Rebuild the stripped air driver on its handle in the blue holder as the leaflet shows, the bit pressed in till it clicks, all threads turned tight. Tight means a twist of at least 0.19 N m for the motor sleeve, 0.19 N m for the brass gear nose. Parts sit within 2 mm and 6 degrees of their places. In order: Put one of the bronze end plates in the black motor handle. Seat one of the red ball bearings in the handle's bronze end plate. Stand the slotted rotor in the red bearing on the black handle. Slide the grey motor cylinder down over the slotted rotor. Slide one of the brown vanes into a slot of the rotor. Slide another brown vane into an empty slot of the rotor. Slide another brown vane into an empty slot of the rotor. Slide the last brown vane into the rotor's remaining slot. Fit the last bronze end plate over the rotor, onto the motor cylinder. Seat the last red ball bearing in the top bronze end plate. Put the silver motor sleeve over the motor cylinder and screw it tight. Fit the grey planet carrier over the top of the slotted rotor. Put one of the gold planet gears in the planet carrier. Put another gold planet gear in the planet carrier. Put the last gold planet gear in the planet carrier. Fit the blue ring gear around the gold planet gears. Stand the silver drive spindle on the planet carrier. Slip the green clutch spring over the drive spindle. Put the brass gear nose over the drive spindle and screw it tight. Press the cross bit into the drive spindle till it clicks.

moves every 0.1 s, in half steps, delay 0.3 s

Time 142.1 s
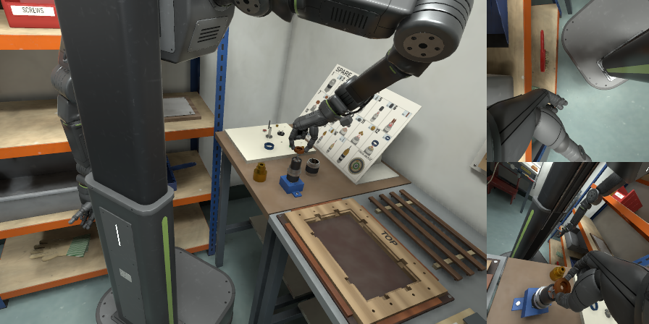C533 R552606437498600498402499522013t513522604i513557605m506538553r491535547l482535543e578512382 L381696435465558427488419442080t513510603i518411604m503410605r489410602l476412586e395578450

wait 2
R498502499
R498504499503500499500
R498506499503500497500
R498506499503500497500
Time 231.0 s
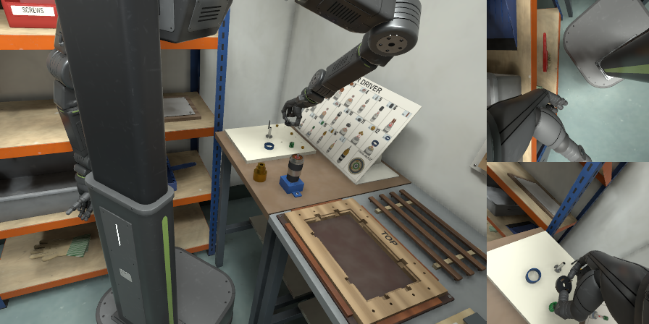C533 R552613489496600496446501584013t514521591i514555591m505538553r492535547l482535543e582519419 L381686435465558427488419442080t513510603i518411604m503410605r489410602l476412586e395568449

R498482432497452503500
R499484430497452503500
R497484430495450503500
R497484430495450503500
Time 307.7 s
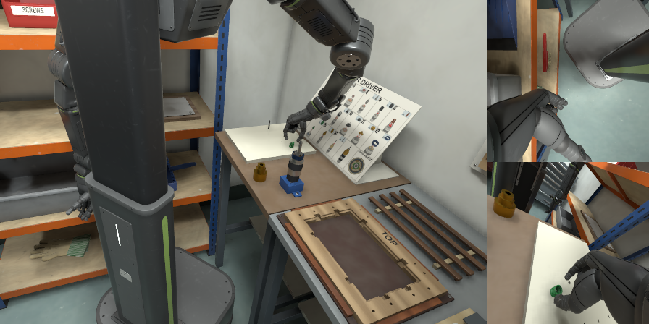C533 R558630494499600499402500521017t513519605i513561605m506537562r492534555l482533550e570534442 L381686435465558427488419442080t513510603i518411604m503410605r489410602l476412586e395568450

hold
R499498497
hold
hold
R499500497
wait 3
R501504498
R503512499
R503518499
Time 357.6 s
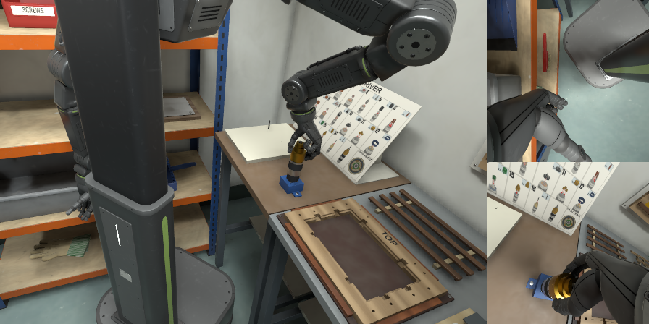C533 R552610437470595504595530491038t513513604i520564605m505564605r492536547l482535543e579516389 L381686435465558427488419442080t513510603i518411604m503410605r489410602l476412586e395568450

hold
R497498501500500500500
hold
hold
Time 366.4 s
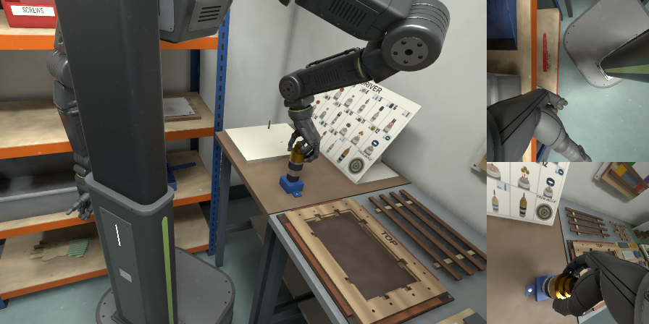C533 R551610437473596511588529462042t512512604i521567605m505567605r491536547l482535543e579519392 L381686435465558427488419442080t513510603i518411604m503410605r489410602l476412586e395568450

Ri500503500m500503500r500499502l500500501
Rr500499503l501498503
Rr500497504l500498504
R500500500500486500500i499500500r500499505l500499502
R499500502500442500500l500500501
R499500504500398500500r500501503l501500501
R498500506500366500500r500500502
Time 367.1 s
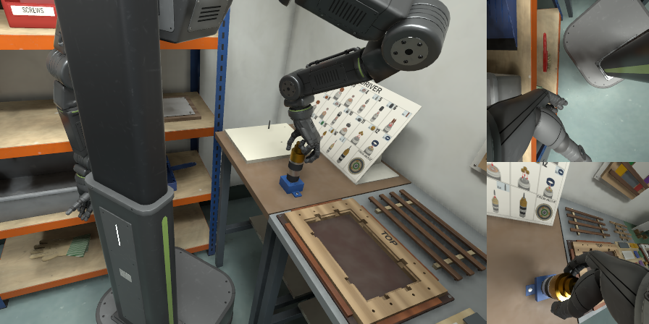C533 R551610437473596511587529462049t512509604i521570605m505570605r492535549l482534545e579519392 L381686435465558427488419442080t513510603i518411604m503410605r489410602l476412586e395568450

R498498506500356500500l500500501
R496498505500352500500r500500501l500500501
R496498505500352500500r500500501l500500501
R494498505502352501500l500500501
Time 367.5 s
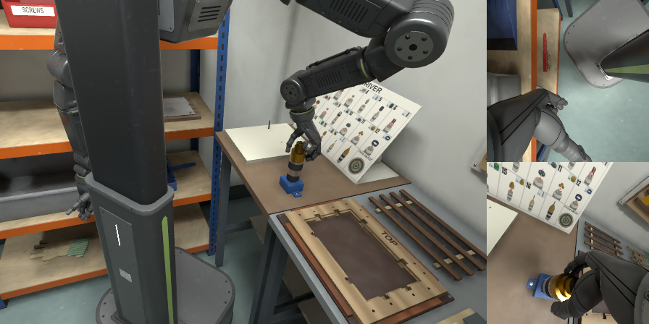C533 R551610437470595498595530505049t512508604i520571605m505570605r492534554l482533547e579516389 L381686435465558427488419442080t513510603i518411604m503410605r489410602l476412586e395568450

R495498503502352501500l500500501
R493498502501350503500l500500501
R496498501502352501500
R493498502501354503500l501500501e507488511
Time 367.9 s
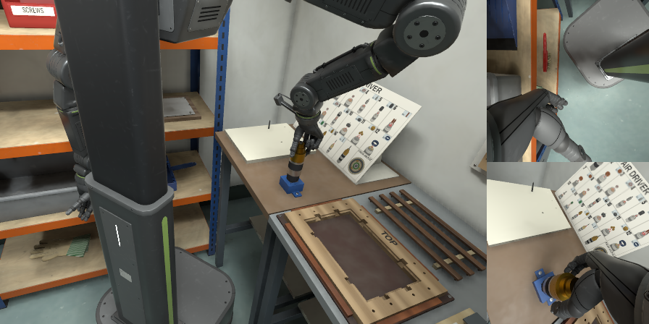C533 R551610437482595475558530576049t512508604i520571605m505570605r492534555l482533548e578510385 L381686435465558427488419442080t513510603i518411604m503410605r489410602l476412586e395568450

R496498501502358501500
R495498503501358503500
R494500500501358503500
R494498498499356502500
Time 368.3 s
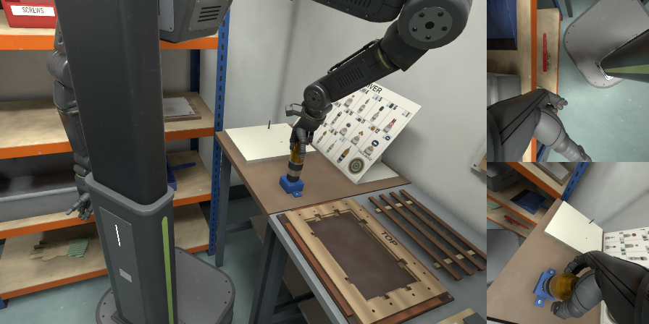C533 R551610436504595469490531595049t512508604i520571605m505570605r492534555l482533549e578507384 L381686435465558427488419442080t513510603i518411604m503410605r489410602l476412586e395568450

R495498496499354502500
R495498496499352502500
R497498497497352503500e513514550
R499498496497352501500
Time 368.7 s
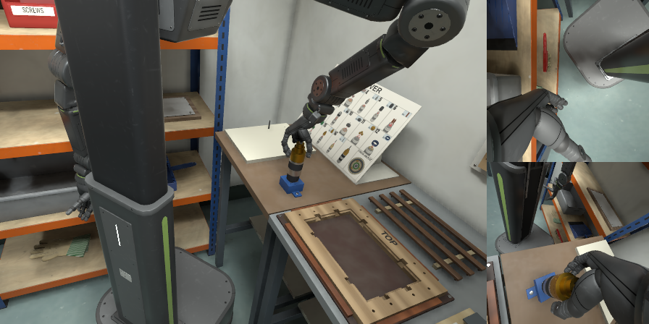C533 R551610437527595485418530548049t512508604i520571605m505570605r492534556l482533550e580507388 L381686435465558427488419442080t513510603i518411604m503410605r489410602l476412586e395568450

R501498496497360501500
R499498497497398501500
R498498499
hold
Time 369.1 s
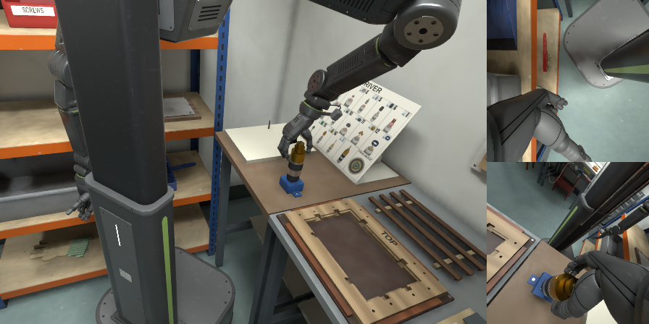C533 R551610437528595510410530469049t512508604i520571605m505570605r492534556l482533550e582510396 L381686435465558427488419442080t513510603i518411604m503410605r489410602l476412586e395568450

R498500499
hold
hold
hold
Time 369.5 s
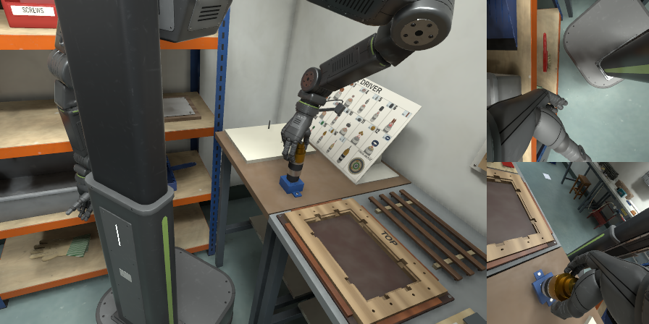C533 R551610437520596521432529433049t512508604i520571605m505570605r492534556l482533550e583511400 L381686435465558427488419442080t513510603i518411604m503410605r489410602l476412586e395568450

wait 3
Rt500505500i500495500m500495500
R501500498
Rt500505500i500495500m500495500
Rt500504500i500495500m500495500
Rt500499500i500495500m501500500
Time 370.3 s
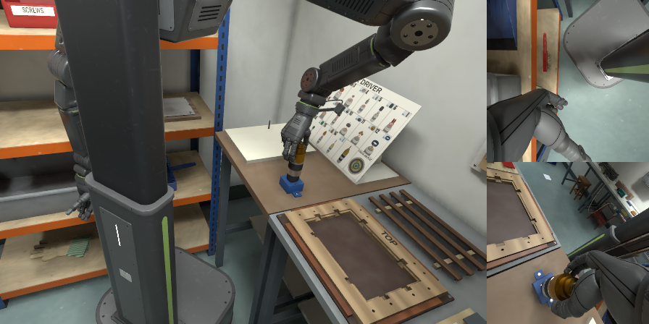C533 R551610437520596520432529432045t512510604i520568605m505568605r492534556l482533550e583511400 L381686435465558427488419442080t513510603i518411604m503410605r489410602l476412586e395568450

Rt501502500i500499500m500499500
Rt501507499i500499500m500497499r500500499l500500499
Rt501512498i500497499m500495498r500500497l500500498
Rt501513498i500495499m500494498
Ri499493499m500493498l501500498
R498498499m500493499r500500498l501500498
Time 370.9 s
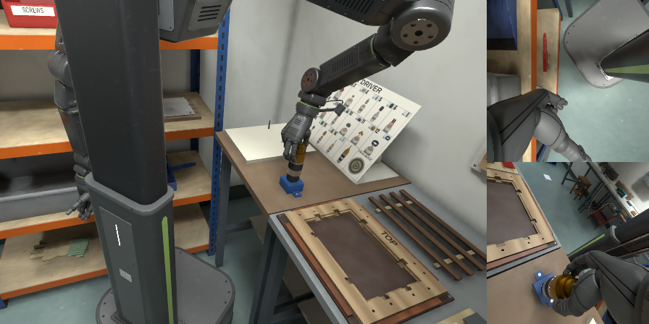C533 R551610436520596520432529432040t512512604i520565605m505565605r492534555l482533550e583511400 L381686435465558427488419442080t513510603i518411604m503410605r489410602l476412586e395568450

Rr500500498
R497498501501526498500r500500498l500500498
R497498503501572498500
R496500505501614498500r500500498l500500498
R496498505503638499500
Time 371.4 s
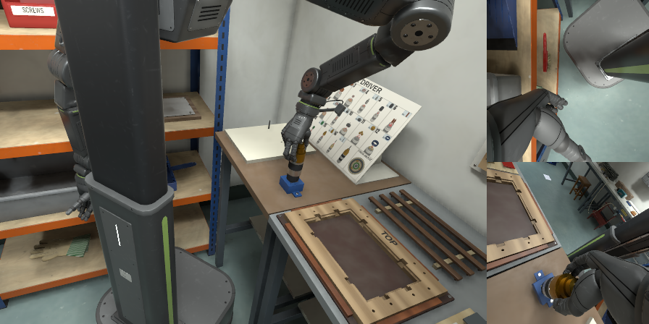C533 R551610436520596520432529433038t512514604i520564605m505565605r492534551l483533546e583511400 L381686435465558427488419442080t513510603i518411604m503410605r489410602l476412586e395568450

R498498506503646499500
R500498506503648499500r500501498l500501499
R502500507502646501500
R505500506502644501500
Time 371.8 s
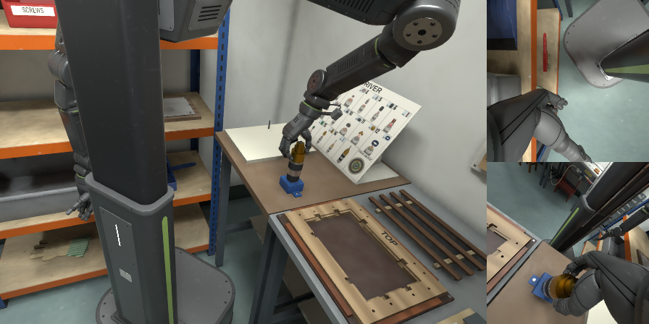C533 R551610437529596507408530476038t512514604i520564605m505565605r492534550l482533544e582510395 L381686435465558427488419442080t513510603i518411604m503410605r489410602l476412586e395568450

R505500506502642501500
R505498504502638501500
R506500502501638498500
R506500500501640498500
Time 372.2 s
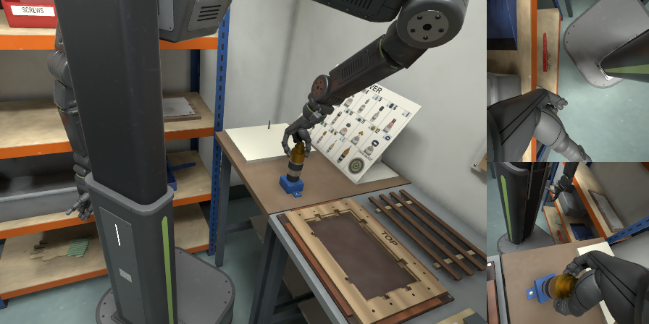C533 R551611437523595480428530562038t512514604i520564605m505565605r492535548l482534543e580508388 L381686435465558427488419442080t513510603i518411604m503410605r489410602l476412586e395568450

R506500500501644498500t503512498r499501499l500501499
R507500498503648499500
R505500497503634497500e503518511
R503500499501592496500
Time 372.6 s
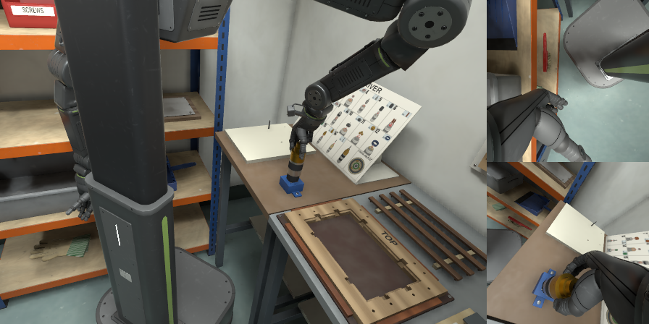C533 R551610437501595469495531595038t512514604i520564605m505565605r492535548l482534543e578507384 L381686435465558427488419442080t513510603i518411604m503410605r489410602l476412586e395568450

R500498500501546498500
hold
hold
hold
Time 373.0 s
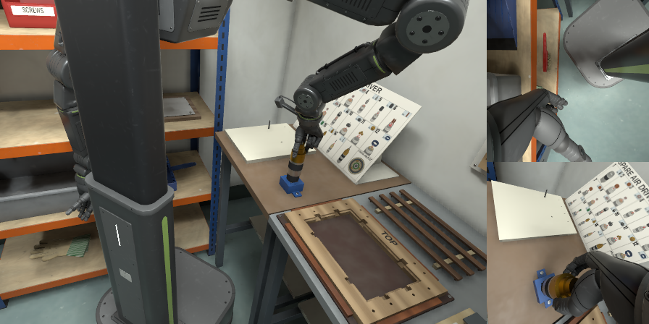C533 R552611437482596477557529577038t513514604i520564605m505565605r491535547l482535543e578509385 L381686435465558427488419442080t513510603i518411604m503410605r489410602l476412586e395568450

hold
Rt500512498r500501500
R498500499498502499500t501519496i499490498m500490497l500500501
R499500497500514500500t502529492i499485497m500485496
R501500498500528500500
R501498498500538500500t502530491i498484497m499484495
R501500498498542499500l500500499
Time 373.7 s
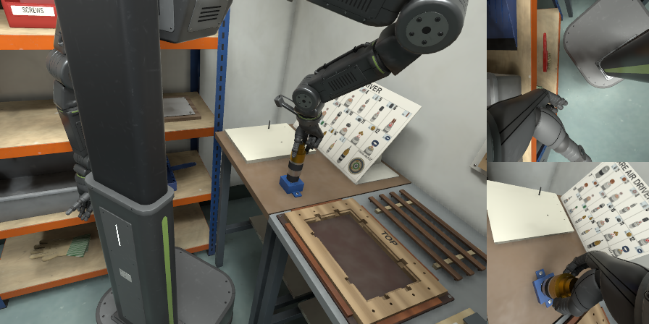C533 R552611437482596477560529574037t513514604i520564605m505565605r491536547l482535543e579510386 L381686435465558427488419442080t513510603i518411604m503410605r489410602l476412586e395568449

R499500497497542501500t502526493i498486497m499485496
R499500497497542501500t502522495i498488498m500487497
R499500496499542502500t504525493i498487497m500485496
R499500496500544500500t505528492i498485497m499484495
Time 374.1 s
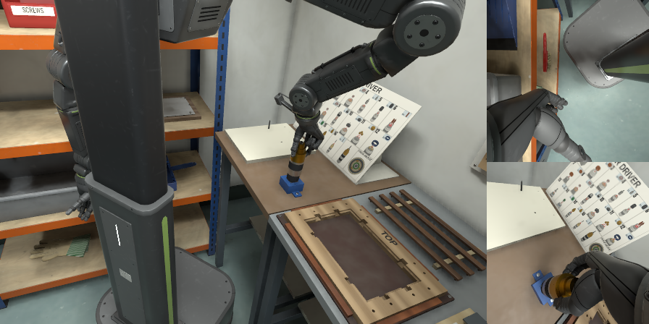C533 R552611437478596482575529560036t512515604i520563605m505565605r491536547l481535543e579511386 L381686435465558427488419442080t513510603i518411604m503410605r489410602l476412586e395568449

R499500496500544500500t506530491m499483495
R499500496498544499500
R499500496497544501500
R499500496497544501500
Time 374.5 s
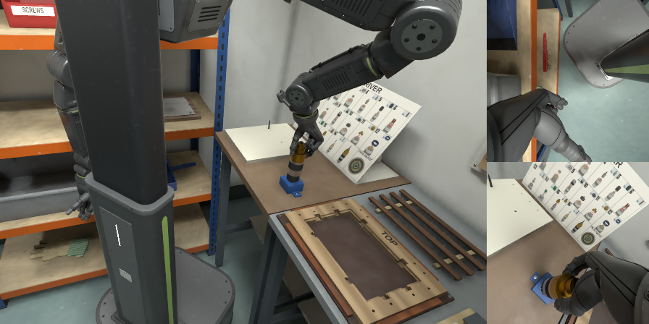C533 R552610437474596488587529540037t510515604i521563605m506565605r491536547l481535542e579513387 L381686435465558427488419442080t513510603i518411604m503410605r489410602l476412586e395568449

R499500496499544502500t510529491i497485496
R499500496499544502500
R499500496499544502500
R499500496497544501500t513530491
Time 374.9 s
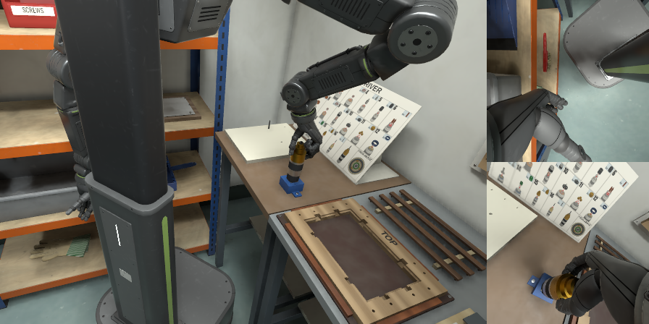C533 R552610437472596494594529520036t508515604i522563605m506565605r491536547l481535542e579515389 L381686435465558427488419442080t513510603i518411604m503410605r489410602l476412586e395568449

R497500495497544501500
R497500495497542501500
R499500496497532501500t516531490i496485496
hold
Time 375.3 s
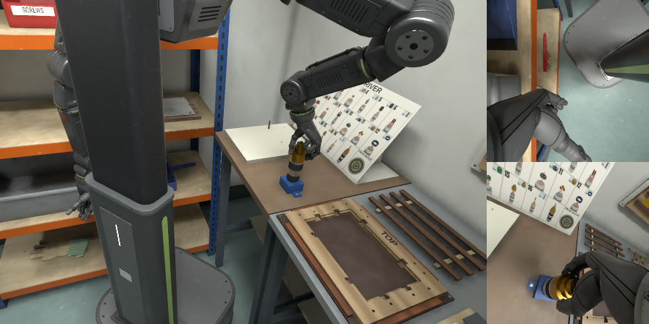C533 R552611437471596503596529494036t507515604i522562605m506565605r491536547l481535542e579517390 L381686435465558427488419442080t513510603i518411604m503410605r489410602l476412586e395568449

hold
Rt518531490i495484496
hold
Rt519531489
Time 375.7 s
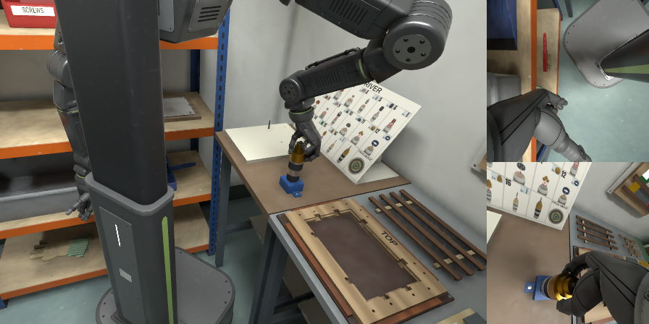C533 R552611436472596506594529479035t507515604i522562605m506563605r491536547l481535542e579518391 L381686435465558427488419442080t513510603i518411604m503410605r489410602l476412586e395568449

R497498501
Rt514525494i497488498m499489497
R497500501499504502500t504509499i499496499m500496499
Rt494500500i500501500m501500500
Rt496499500m501501500
Rt497499499i500502500m500502500
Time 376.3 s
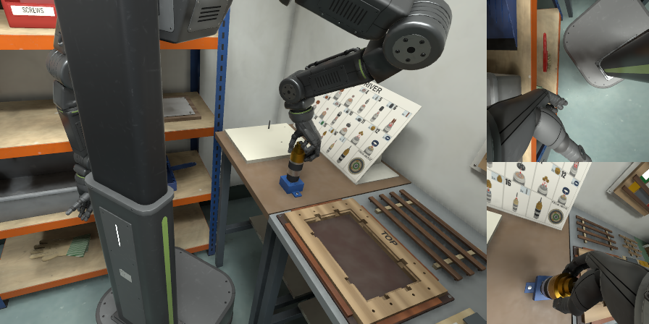C533 R552611437472596506594528479036t513514605i521563605m505563605r491536547l481535542e579518391 L381686435465558427488419442080t513510603i518411604m503410605r489410602l476412586e395568449

Rt499499499i500502500m500502500
Rt500494499i500505500m500505500r500499501l500500501
Rt503490500i499511500m500510500r500500503l501498502
Rt504492500i499509500m500508500r500498505l500499503
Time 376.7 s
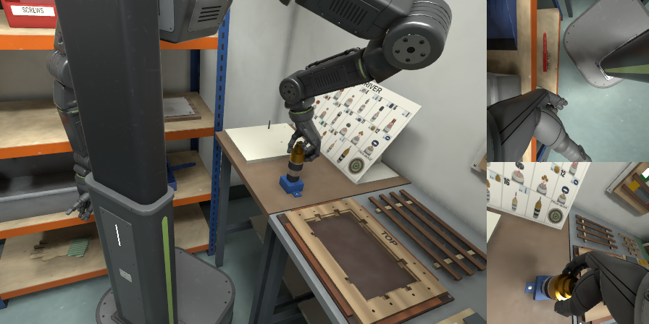C533 R552611437472596507593529478040t508512605i522565605m506565605r491536547l481535542e579518391 L381686435465558427488419442080t513510603i518411604m503410605r489410602l476412586e395568449

Rt504496501i499504500r500499503l501499505
Rt502500501i499500500r500498503l501499504
Rt501501500r500499503l501499503
R500498500500498500500l500499502
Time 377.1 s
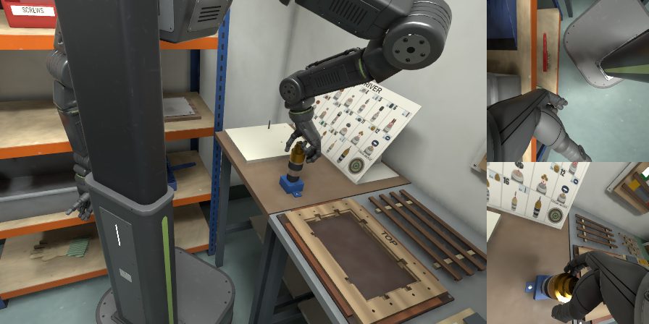C533 R552611437471596507593529478058t510504604i521575605m506574605r491535550l481534544e579518391 L381686435465558427488419442080t513510603i518411604m503410605r489410602l476412586e395568449

R499494502500484500500r500500502
R499492502500470500500l500500501
R499488502500458500500r500500501
R499484502500454500500
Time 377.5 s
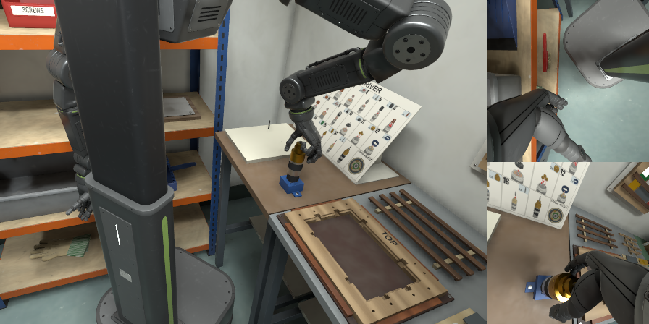C533 R552611437471596507593529478058t512504604i520575605m506575605r491533554l482532549e579518391 L381686435465558427488419442080t513510603i518411604m503410605r489410602l476412586e395568449

R497480503500454500500
R497478501500454500500
R497476501500454500500
R497474501500454500500
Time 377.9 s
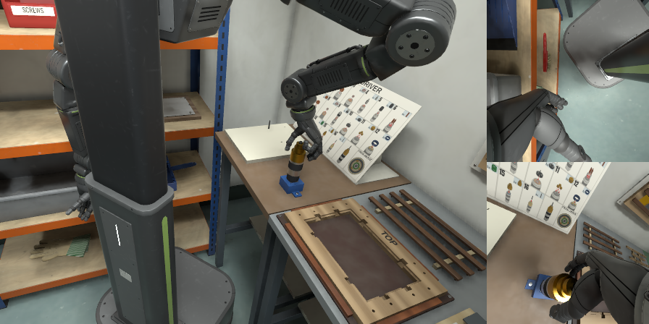C533 R552609437471596500596529498058t512504604i520575605m506575605r491533555l482532550e579516389 L381686435465558427488419442080t513510603i518411604m503410605r489410602l476412586e395568449

R499472502500454500500
R499470504500454500500
R497468503502454501500
R497466503502454501500
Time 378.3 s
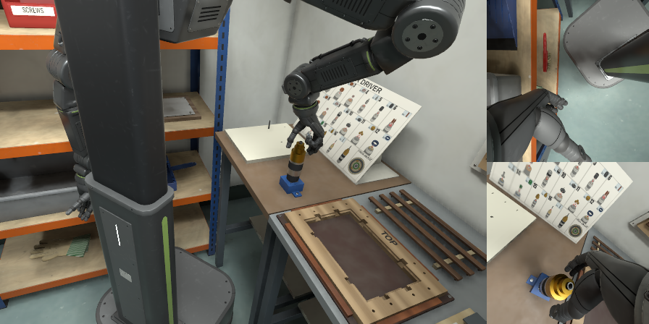C533 R552605437472596492593529523058t512504604i520575605m506575605r491533555l482532550e579511386 L381686435465558427488419442080t513510603i518411604m503410605r489410602l476412586e395568449

R497464501500454500500
R497466501500456500500
R497476501500468500500
hold
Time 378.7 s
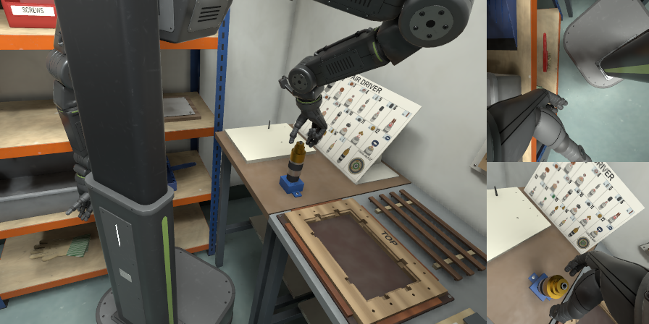C533 R552601437474596486584529545058t512504604i520575605m506575605r491533555l482532550e578506382 L381686435465558427488419442080t513510603i518411604m503410605r489410602l476412586e395568449

hold
R499498502
hold
hold
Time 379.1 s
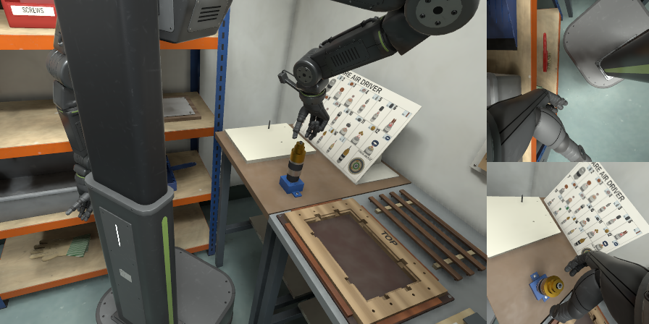C533 R552596437478596481572529563058t512504604i520575605m506575605r491533555l482532550e577501379 L381686435465558427488419442080t513510603i518411604m503410605r489410602l476412586e395568449

Ri500501500m499499500
Rt500497501i498504501m499489497
Rt501492500i496509500m498471484
Rt501488499i494511498m500466469
Rt501489499i495509498m501475466
Rt500493499m501490477
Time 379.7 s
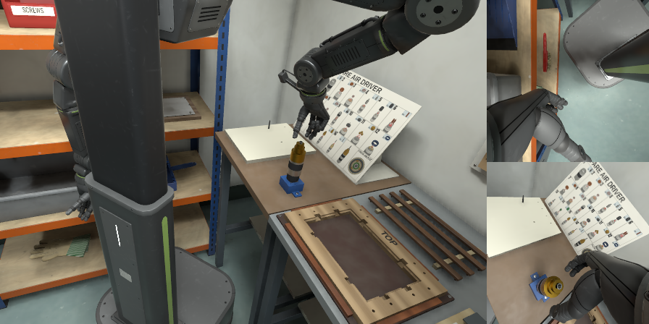C533 R552595437478596480571529564058t512504604i520575605m505574605r491533555l482532550e577501379 L381686435465558427488419442080t513510603i518411604m503410605r489410602l476412586e395568449

hold
Rm500499495
Rm500500496
R497494510501494498500t500505501i499495501
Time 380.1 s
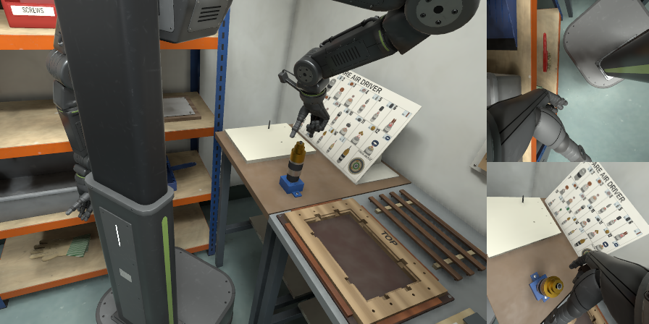C533 R552595437478596480571529564060t513490603i514589604m505537569r491533555l482532550e577501379 L381686435465558427488419442080t513510603i518411604m503410605r489410602l476412586e395568449

R495484523503484497500t500511501i499489501
R492478546506472495500t500512501i500489501
R490482566506462494500t500512500i500488500
R487490580508456494500t500512500i500487500
